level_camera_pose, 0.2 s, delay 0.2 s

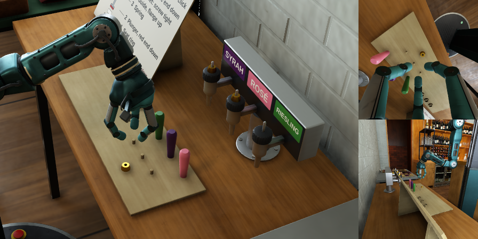R -64 885 965, 0 100 0, -82 0 57, 31, tips 0 -24 152, 21 12 153, -20 12 153. Base. Camera 1010, 3 66 75, 100 -4 0
R484721491500600500418500557031t500500500i500500500m500500500 B500500500

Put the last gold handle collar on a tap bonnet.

R480735490500600500419500558031t500501500i500501500
